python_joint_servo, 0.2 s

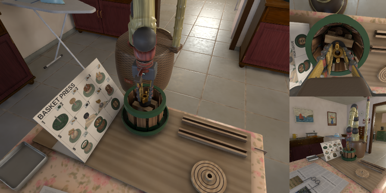R joints -33 0 36 112 1 32 -164, 377 229 957, -2 0 -100, -28 96 0, 29. Torso joints 260. Base. Camera 852 516 1519, -60 -36 -71, -52 86 0
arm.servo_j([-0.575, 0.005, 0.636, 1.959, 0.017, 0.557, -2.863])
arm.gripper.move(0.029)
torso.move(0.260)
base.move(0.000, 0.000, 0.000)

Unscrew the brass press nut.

arm.servo_j([-0.574, 0.003, 0.636, 1.960, 0.010, 0.554, -2.891])
arm.gripper.move(0.065)
